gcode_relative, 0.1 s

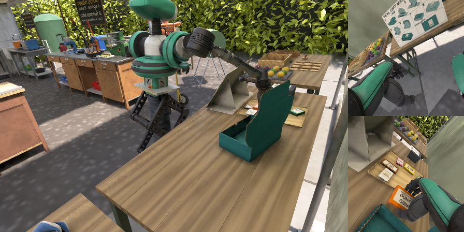R 250 -594 127, 0 0 -100, 98 18 0, 53, tips 15 14 124, 21 82 125, 4 82 125, -13 82 122, -27 79 109. L 407 241 143, -1 -1 -100, -50 86 0, 62, tips 15 -9 124, 21 -85 125, 4 -85 125, -13 -86 122, -27 -88 109. Base. Camera -697 -1080 618, 52 72 -46, 78 -63 -9

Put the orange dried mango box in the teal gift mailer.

T1 G91 G1 X-20.5 Y-6.1 Z0.1 A0.1 B-0.1 C-2.0 S38.5
T2 G91 G1 X0.0 Y0.0 Z0.0 A0.0 B0.0 C0.0 S62.0
